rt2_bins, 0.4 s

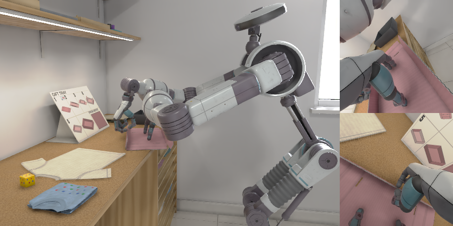R 788 -53 43, -42 -11 -90, 87 23 -44, 0, tips 26 46 129, 28 75 131, 9 54 83. L 685 -78 21, 21 4 -98, -27 96 -2, 112, tips 22 9 152, 30 -125 154, 5 -123 154. Base. Camera 310 1510 428, 16 -97 -17, -99 -16 0

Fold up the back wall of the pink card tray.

0 114 124 126 128 128 128 224 127 116 132 125 142 135 128 128 136 128 128 128 128 128 128 46 128 127 129 128 129 128 128 128 128 128 128 128
